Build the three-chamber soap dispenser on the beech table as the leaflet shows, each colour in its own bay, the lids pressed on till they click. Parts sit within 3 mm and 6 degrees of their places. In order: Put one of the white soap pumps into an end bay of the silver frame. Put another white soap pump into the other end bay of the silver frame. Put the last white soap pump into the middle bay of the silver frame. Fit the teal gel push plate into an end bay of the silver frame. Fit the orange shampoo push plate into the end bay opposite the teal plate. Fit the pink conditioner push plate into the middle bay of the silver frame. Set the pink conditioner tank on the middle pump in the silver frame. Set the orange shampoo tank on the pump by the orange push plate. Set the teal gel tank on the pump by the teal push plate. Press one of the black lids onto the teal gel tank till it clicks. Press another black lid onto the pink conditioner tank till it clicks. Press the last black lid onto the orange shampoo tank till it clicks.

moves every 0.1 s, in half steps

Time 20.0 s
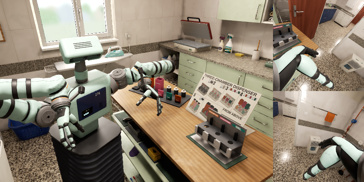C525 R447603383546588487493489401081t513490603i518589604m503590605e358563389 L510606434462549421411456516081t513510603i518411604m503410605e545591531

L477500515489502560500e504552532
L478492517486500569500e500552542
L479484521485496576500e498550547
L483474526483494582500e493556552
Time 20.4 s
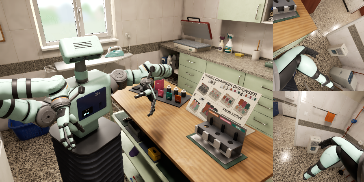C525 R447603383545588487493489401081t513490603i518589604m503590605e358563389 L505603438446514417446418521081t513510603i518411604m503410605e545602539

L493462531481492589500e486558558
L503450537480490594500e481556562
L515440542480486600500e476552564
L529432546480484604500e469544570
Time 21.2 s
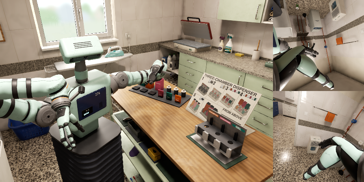C525 R447603384546588487493489401081t513490603i518589604m503590605e358562389 L523574460518442420570451551081t513510603i518411604m503410605e532619570

L592440576470478614500e446502569
L595452580469478612500e445490565
L596464582467478610500
L593478580466476607500
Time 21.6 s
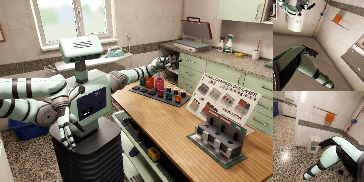C525 R447603384545588487493489401081t513490603i518589604m503590605e358562389 L547566478572467439569529566081t513510603i518411604m503410605e520616584

L588492578464474603500
Re498500501 L578504572463472599500e455454537
L578520579463468597500e457456530
L589538607462460593500e454478529
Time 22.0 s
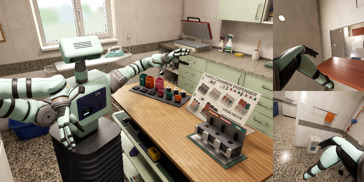C525 R447603384545588487493489401081t513490603i518589604m503590605e358562389 L567571497590517460511580559081t513510603i518411604m503410605e509607593

L596560642462450589500
L581576662463448584500
L553584661466452579500
L523584652470456574500
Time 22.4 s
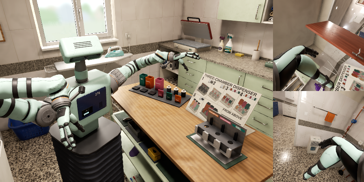C525 R447603384545588487493489401081t513490603i518589604m503590605e358562390 L582590531575563479443577527081t513510603i518411604m503410605e497610600

L496578639473462571500
L477570622474468564500e436500522
L461558606474472558500e444502515
L451546592476476553500e445496513
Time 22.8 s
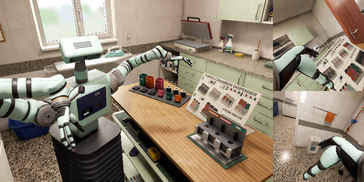C525 R447603384545588487493489401081t513490603i518589604m503590605e358562390 L575606557544587477410544497081t513510603i518411604m503410605e483611605

L446534577479480546500e449488509
L444524563481484539500e449490509
L444514550481488535500e454486506
L450506540484492530500e457484505
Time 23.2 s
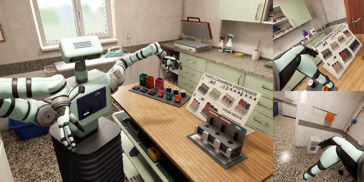C525 R446603384545588487493489401081t513490603i518589604m503590605e358562390 L562611570521592467403516483081t513510603i518411604m503410605e471609607

L456502532486494523500e465488502
L461498524489496518500e473492502
L470498518491498513500
L478496511493498511500
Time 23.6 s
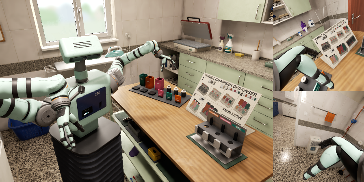C525 R446603384545588487493489401081t513490603i518589604m503590605e358562390 L555611574511591460402503479081t513510603i518411604m503410605e465607607

L487496506
L494496502499500502500
hold
hold
hold
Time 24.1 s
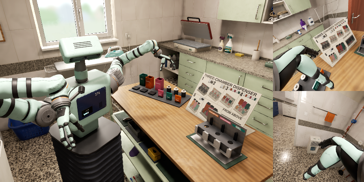C525 R447603384545588487493489401081t513490603i518589604m503590605e358562390 L553611575509591459402500479081t513510603i518411604m503410605e464606607

hold
hold
L498494499
hold
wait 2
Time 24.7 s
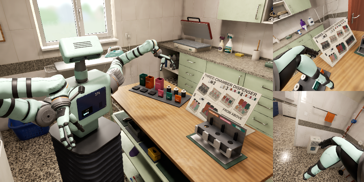C525 R447603384545588487493489401081t513490603i518589604m503590605e358562390 L553611575509591459402500479081t513510603i518411604m503410605e463606607

L499498498e515522500
Le533552498
Le544560495
Re501504498 Le545558490
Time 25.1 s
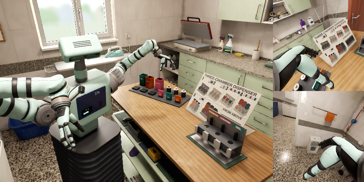C525 R447603384546588487493489401081t513490603i518589604m503590605e358561390 L553611575509590458402500479081t513510603i518411604m503410605e469615607

Le546552488
Re500508500 Le550552485
Le536534487
hold
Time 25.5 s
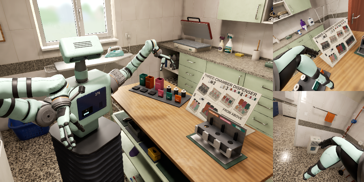C525 R447603384545588487493489401081t513490603i518589604m503590605e358562390 L553611575509590458402500479081t513510603i518411604m503410605e479626604

hold
hold
hold
L517516514506506500500t500498501i500502501m500502500
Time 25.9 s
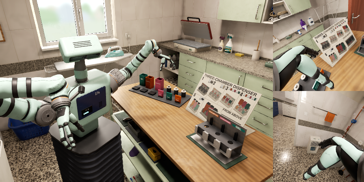C525 R446603384546588487493489401081t513490603i518589604m503590605e358561390 L553611575509591459402500479081t513510603i518411604m503410605e479626604

L537538531513514500500t500493501i500507501m500508500
L551554543515518500500t500489501i500511501m500512500e540542480
L558562551518520499500t500488500i500512500m500512500e548548473
L560566553520520498500t500488500i500511500m500512500
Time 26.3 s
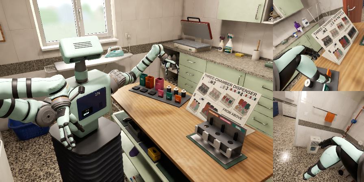C525 R447603384545588487493489401081t513490603i518589604m503590605e358562389 L565624586503595469400502494062t513498604i518424605m503423605e487634600

L558564553520520498500t500488500i500511500m500512500
L558566553520520498500t500486500i500512500m500512500
L558566551520520496500t500496500i500504500m500505500
L558566551520520496500t500489498i500506499m500503499e556518464
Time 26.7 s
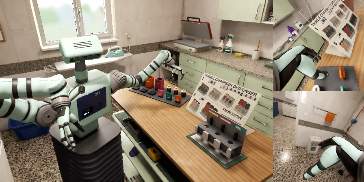C525 R447603384545588487493489401081t513490603i518589604m503590605e358562389 L576638597501598480400502508039t513486605i518435605m504435605e498639593

L558566553522520497500t499500500i500503500m500502500e558508464
L558564553522520497500t500497500i500504500m500505500
L555562550520520498500t501491499i500507499m500504500
L544550541518516497500t503474493i499517496m500509498
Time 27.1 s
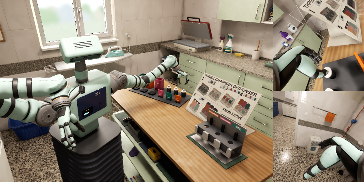C525 R447603384545588487493489401081t513490603i518589604m503590605e358562389 L590655610499600495403500526025t513478604i518442605m504439605e510637586

L530534531516510497500t500498500i500502500m500501500
L515516516510506497500t499508502i500494502
L504502505i501491502
hold
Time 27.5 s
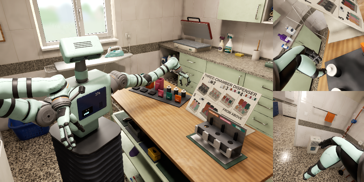C525 R447603384545588487493489401081t513490603i518589604m503590605e358562389 L594659613500600500405500530027t513480604i518440605m504440605e514634585

hold
L498520499
L498542499
L499546498
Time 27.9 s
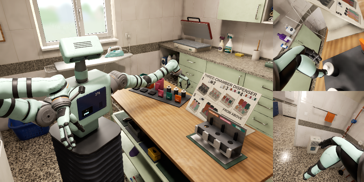C525 R447603384545588487493489401081t513490603i518589604m503590605e358562390 L594664613500600500405500530029t512481605i518440605m504440605e514636584

L499542498
L498522499
hold
hold
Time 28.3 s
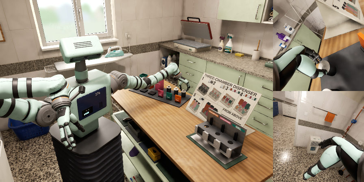C525 R447603384545588487493489401081t513490603i518589604m503590605e358562389 L594670613500600500405500530029t512481605i518440605m504440605e513639583

hold
hold
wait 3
L496494499
hold
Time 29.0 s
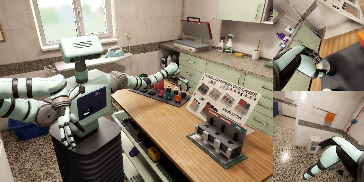C525 R447603384545588487493489401081t513490603i518589604m503590605e358562389 L594670613500600500405500530029t512481605i518440605m504440605e513639583

hold
hold
Lt500493500i500505500m500505500
hold
Lt500493500i500505500m500505500
